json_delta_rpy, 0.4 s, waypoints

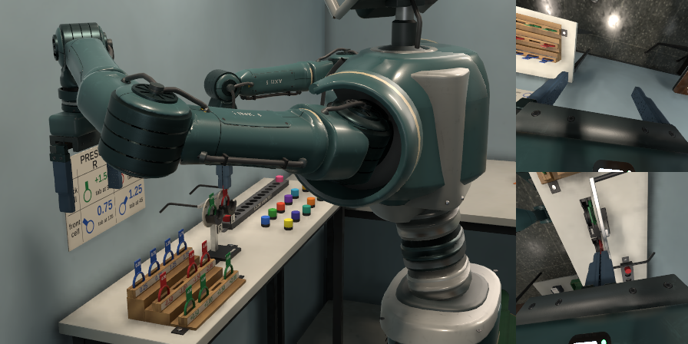R 456 -243 153, 1 0 -100, 100 0 1, 1. L 411 296 294, 0 0 -100, 0 100 0, 110. Base. Camera -221 1181 614, 37 -89 -27, -92 -38 -2

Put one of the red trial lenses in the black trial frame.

{"right": {"position": {"x": -0.1, "y": 0.1, "z": -1.6}, "rotation": {"roll": 0.0, "pitch": -0.1, "yaw": 0.0}, "grip": 0.12}}
